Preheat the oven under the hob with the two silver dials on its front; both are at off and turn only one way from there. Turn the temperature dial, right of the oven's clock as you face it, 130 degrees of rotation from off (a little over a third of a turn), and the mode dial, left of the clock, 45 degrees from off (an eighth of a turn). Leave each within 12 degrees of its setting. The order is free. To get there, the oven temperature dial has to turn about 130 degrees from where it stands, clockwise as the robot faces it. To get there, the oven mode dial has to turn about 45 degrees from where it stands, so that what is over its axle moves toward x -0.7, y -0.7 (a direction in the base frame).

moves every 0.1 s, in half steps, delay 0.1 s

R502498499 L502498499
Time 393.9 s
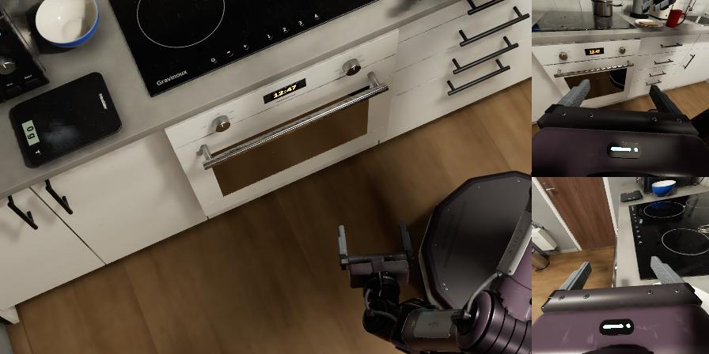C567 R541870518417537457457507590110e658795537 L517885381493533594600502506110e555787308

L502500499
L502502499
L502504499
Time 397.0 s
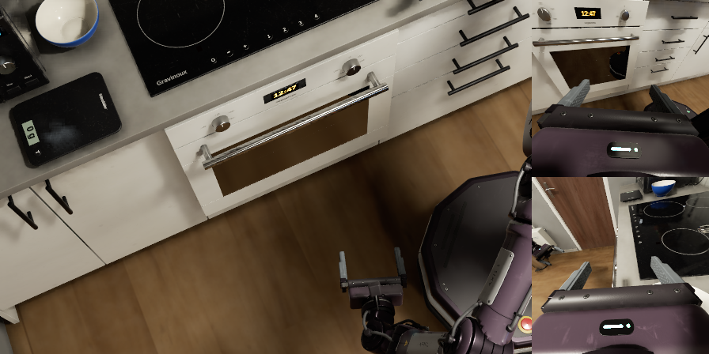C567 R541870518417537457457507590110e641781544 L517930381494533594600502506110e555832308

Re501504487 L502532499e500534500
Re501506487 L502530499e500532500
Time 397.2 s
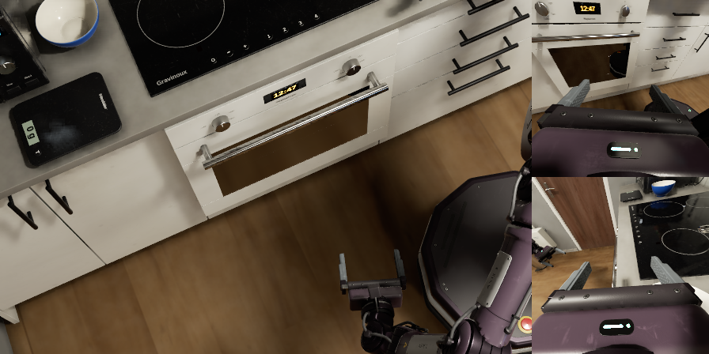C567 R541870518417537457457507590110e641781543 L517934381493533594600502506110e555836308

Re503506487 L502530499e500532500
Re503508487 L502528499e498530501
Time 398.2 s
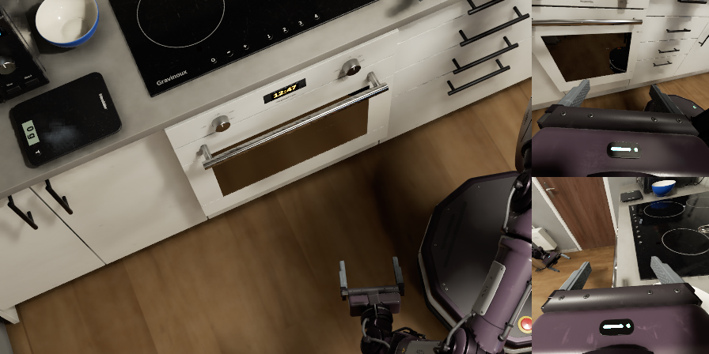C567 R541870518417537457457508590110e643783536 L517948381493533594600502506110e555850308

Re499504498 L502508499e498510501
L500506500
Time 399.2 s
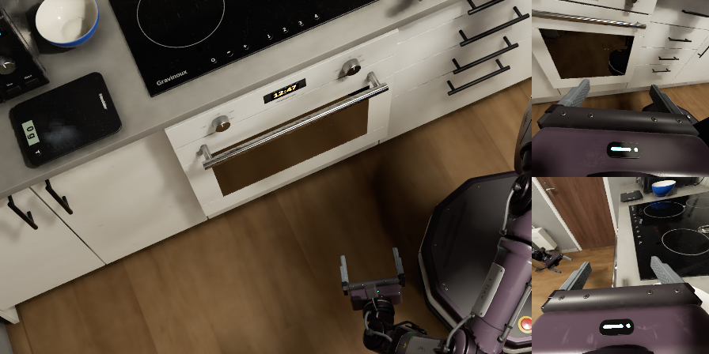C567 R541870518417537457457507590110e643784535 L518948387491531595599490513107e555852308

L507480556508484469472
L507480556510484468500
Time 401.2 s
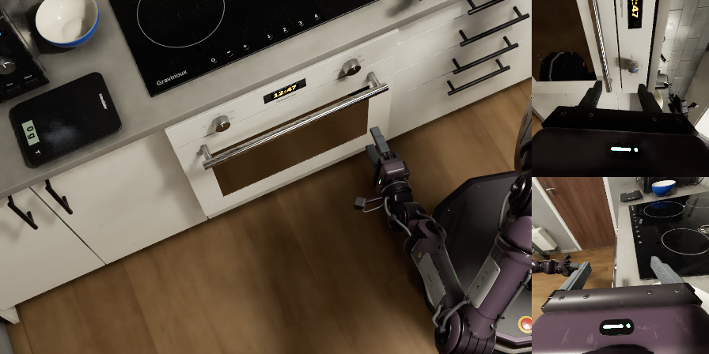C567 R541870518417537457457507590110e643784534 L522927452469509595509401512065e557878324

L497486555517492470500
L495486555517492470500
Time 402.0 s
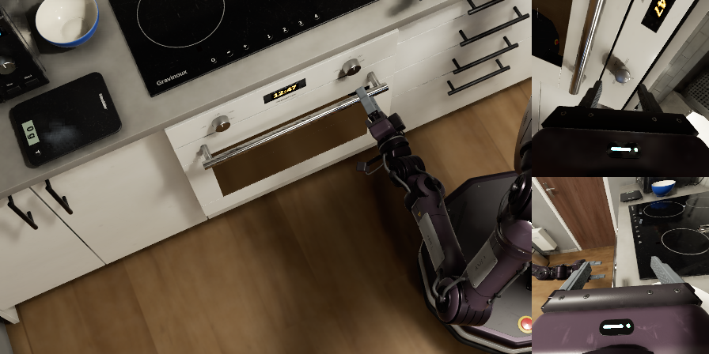C567 R541870518417537457457508590110e644784534 L518922477461501592465407486065e561893344

hold
R501498498 L501498498500500500500
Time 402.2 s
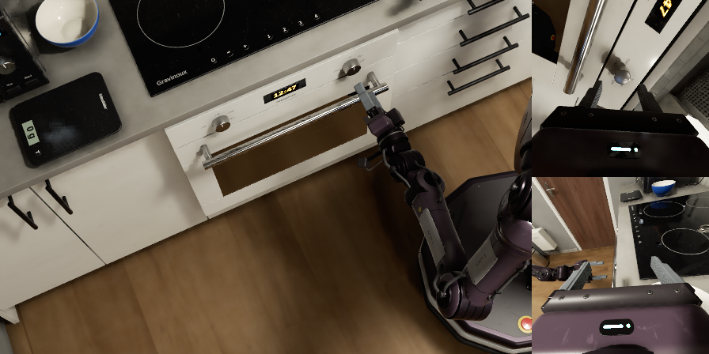C567 R541870518417537457457508590110e644784534 L518921479460500592462409483065e562894346

hold
L501498502
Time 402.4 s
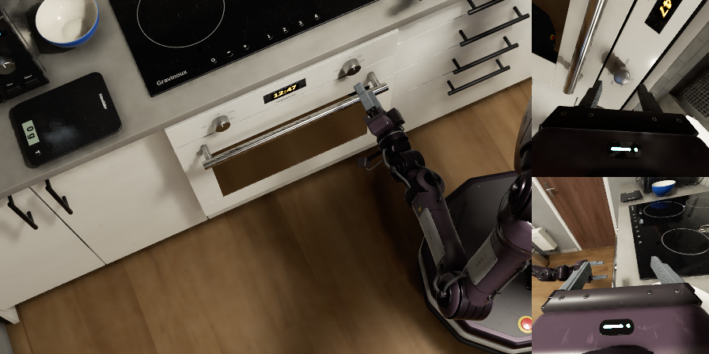C567 R541870518417537457457508590110e644784534 L518921479460500592461409483065e562894346

L491496521
L481492543
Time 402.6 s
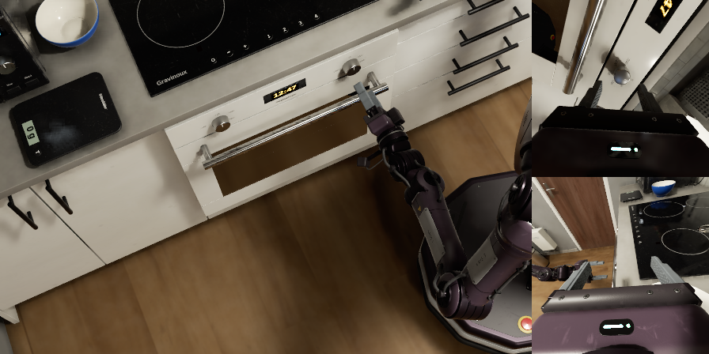C567 R541870518417537457457508590110e644784534 L518921480460500592461409483065e562894346

L477492552
L479494551
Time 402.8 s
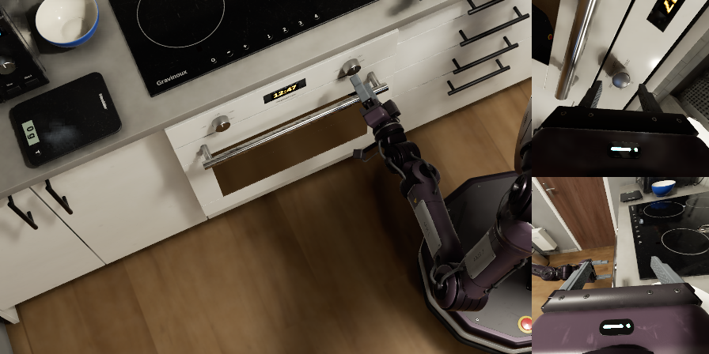C567 R541870518417537457457508590110e644784534 L515920486460500592462409483065e560895351

L482496540
L487496527
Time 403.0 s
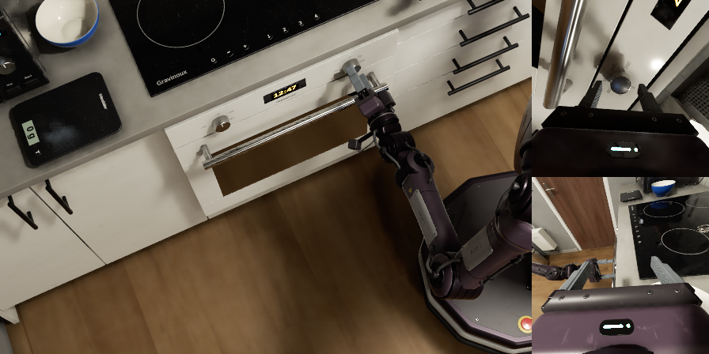C567 R541870518417537457457508590110e644784534 L513920492460500592462409483065e559896357

L495498512
hold
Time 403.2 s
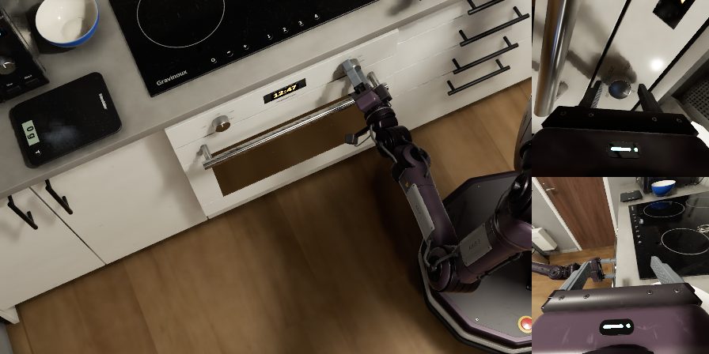C567 R541870518417537457457508590110e644784534 L512920494460500592462409483065e558896360

hold
L501498498500500500460
hold
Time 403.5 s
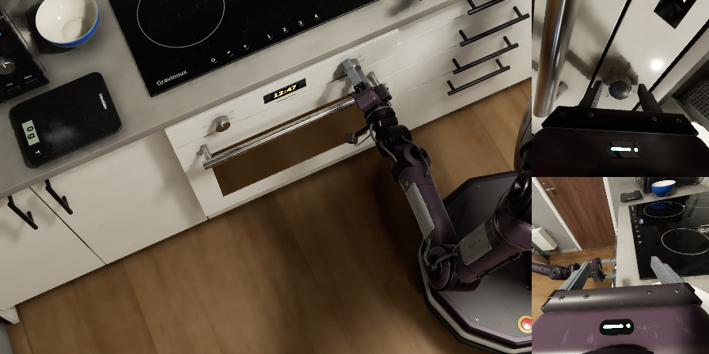C567 R541870518417537457457508590110e644784534 L512920494460500592461409483065e558896361

hold
hold
hold
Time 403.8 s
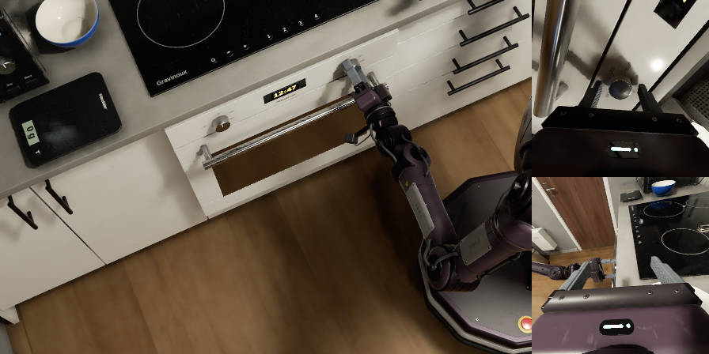C567 R541870518417537457457508590110e644784534 L512920494460500592461409483060e558896361

hold
hold
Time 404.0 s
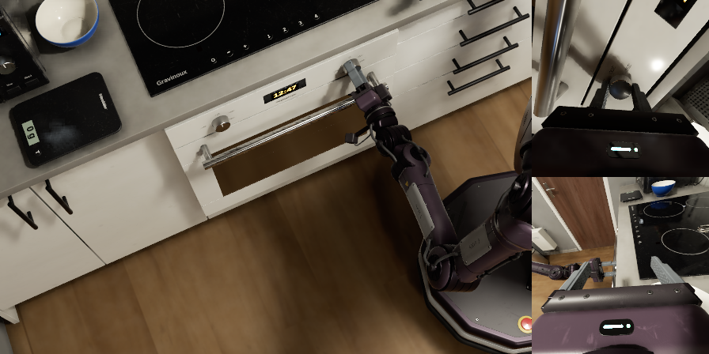C567 R541870518417537457457508590110e644784534 L512920494460500592461409483041e558896361

hold
L501498498499500504500
L501498498492500523500
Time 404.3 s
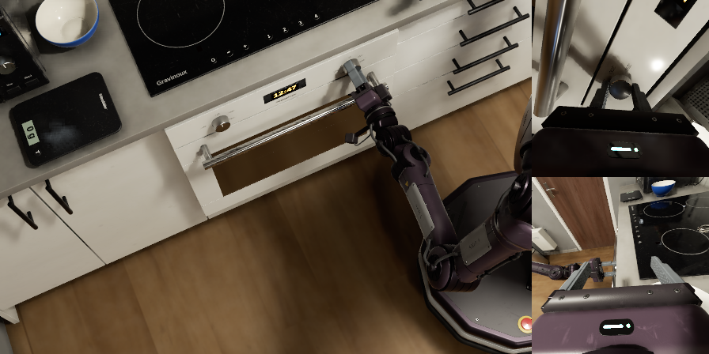C567 R541870518417537457457508590110e644784534 L512920494460500592461409483040e558896361

L501498498481500545500
L501498498471500566500
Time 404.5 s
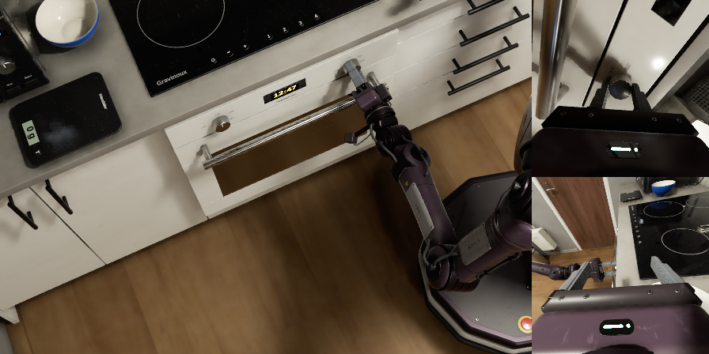C567 R541870518417537457457508590110e644784534 L512920494460500592468406486040e557896361

L501496498465500582500
L501496498462500587500
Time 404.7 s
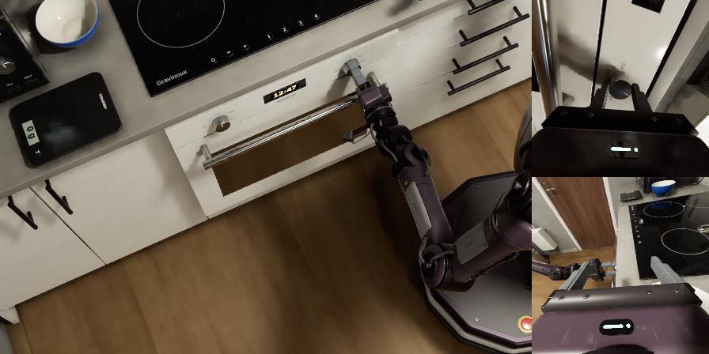C567 R541870518417537457457508590110e644784534 L512920494460500592493400497040e554894361

L501496498462502587500e459476509
L501496498462502587500
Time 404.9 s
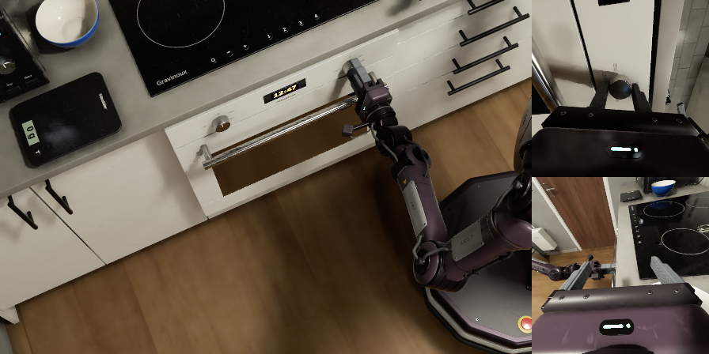C567 R541870518417537457457508590110e644784534 L512920494460500592526404512040e551892361

L501496498462500589500
L502496499462500589500
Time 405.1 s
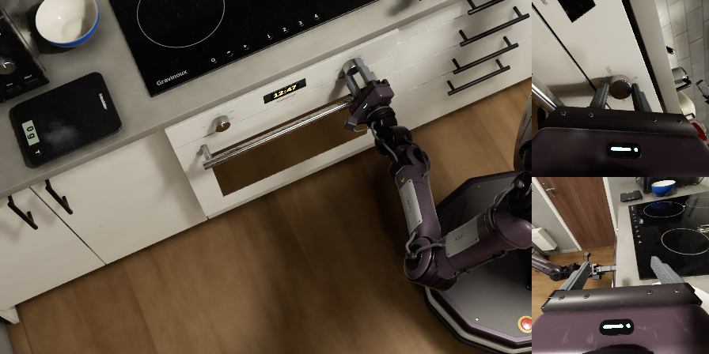C567 R541870518417537457457508590110e644784534 L512920494460501592556421525040e546889362

L502494499462500589500
L502494499462502589500
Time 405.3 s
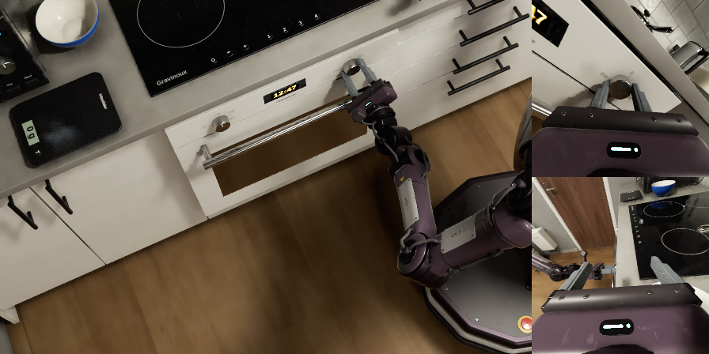C567 R541870518417537457457508590110e644784534 L512921494460501592578449535040e543887363

L502494499463502585500
L502494499471502568500
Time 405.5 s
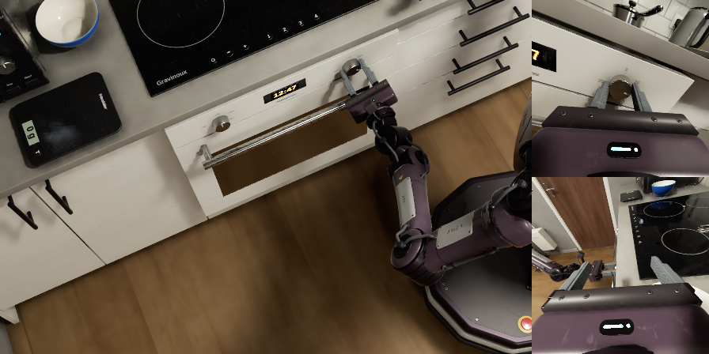C567 R541870518417537457457508590110e644784534 L511921494460501591590484540040e540885364

L502494499481502551500
L504494499491502527500
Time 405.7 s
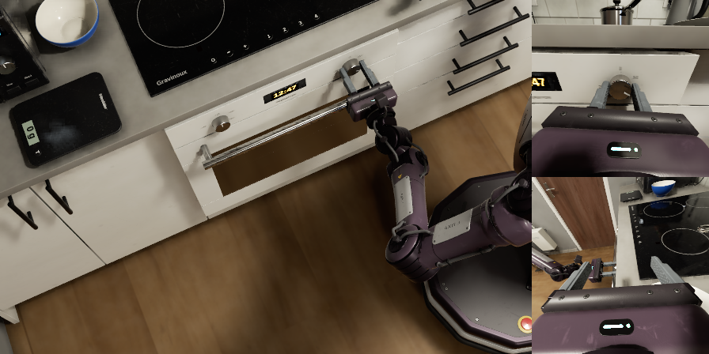C567 R541870518417537457457508590110e644784534 L511921494459501591591513540040e538883365

L504494499498502509500
hold
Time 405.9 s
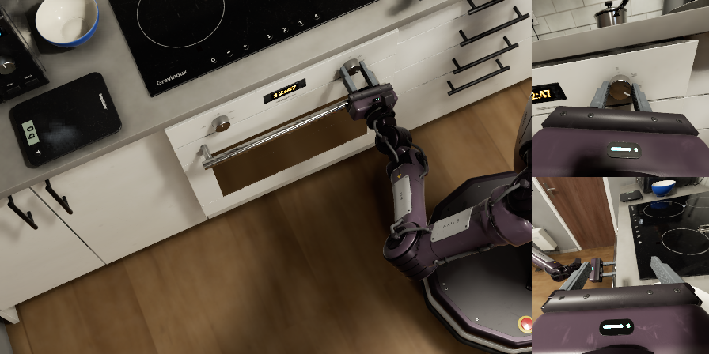C567 R541870518417537457457508590110e644784534 L511921494459501591588526539040e537882366

hold
L504494499502502499524
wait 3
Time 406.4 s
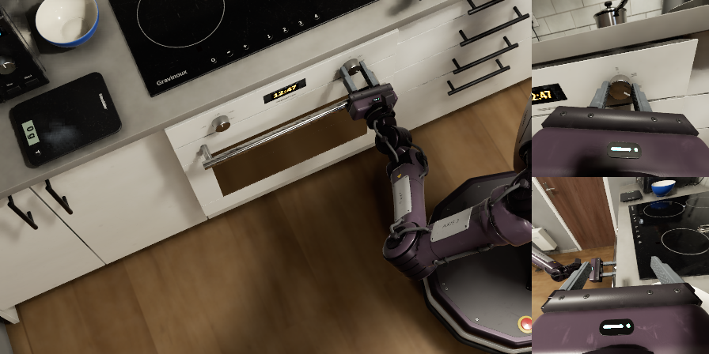C567 R541870518417537457457508590110e644784534 L511921494459501591588526539040e537882366

hold
hold
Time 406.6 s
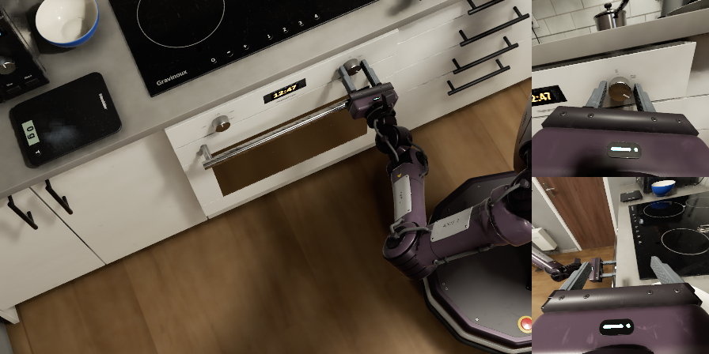C567 R541870518417537457457508590110e644784534 L512919495460500592588526539056e537882366

hold
hold
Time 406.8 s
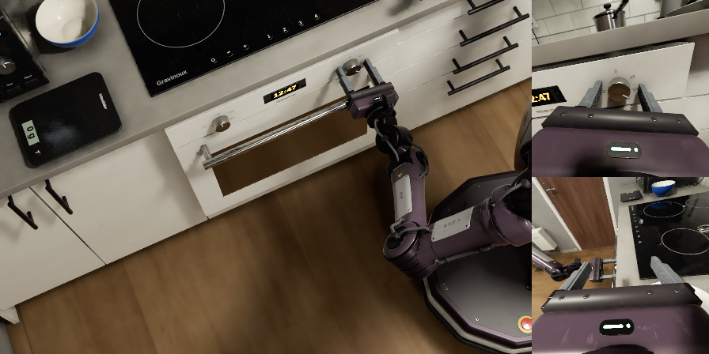C567 R541870518417537457457508590110e644784534 L512920495460500592589526539064e537882366

L505500486
L514500467
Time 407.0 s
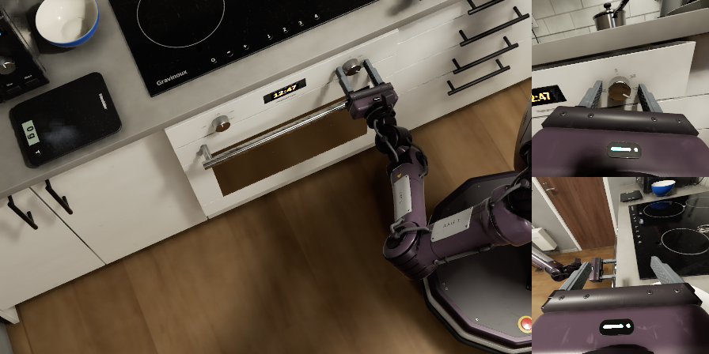C567 R541870518417537457457508590110e644784534 L512920494460500592589526538064e537882366

L509500450498500499500
L487498439493498496500e484472450
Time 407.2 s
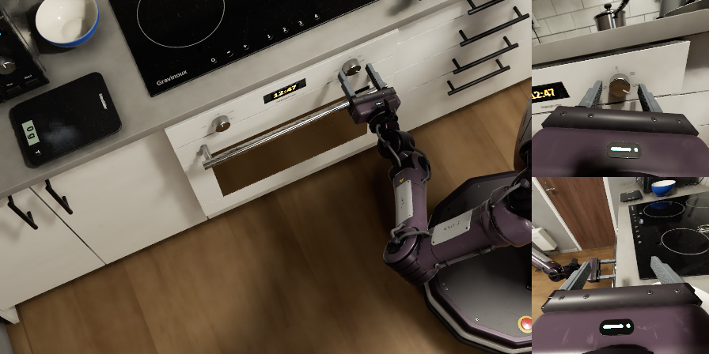C567 R541870518417537457457508590110e644784534 L513920490460501592589526538064e537882363

L458496437490498492500e475460447
L431496438487498491500e474452445
